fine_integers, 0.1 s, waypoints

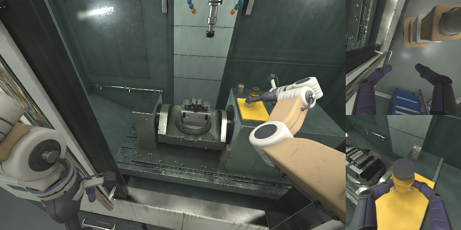R 586 -555 1213, 76 7 -65, 9 -100 1, 35, tips 0 -27 146, 0 24 147. L 264 129 1232, 0 0 -100, -100 -1 0, 52, tips 0 35 146, 0 -34 147. Base. Head -15 40. Camera 98 -24 1627, 74 -20 -64, -26 -97 0
58601,-55518,121271,-28197,-1323,-13022,3459,0,-2685,14583,0,2434,14674,26357,12943,123182,-22368,22037,-18,5236,0,3506,14614,0,-3389,14654,0,0,0,-2619,6963

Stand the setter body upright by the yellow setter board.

58605,-55491,121240,-28200,-1277,-13082,5538,0,-3524,14585,0,3534,14674,26341,12969,123189,-22430,21995,19,5236,0,3481,14577,0,-3465,14660,37,-20,-1,-2453,6907
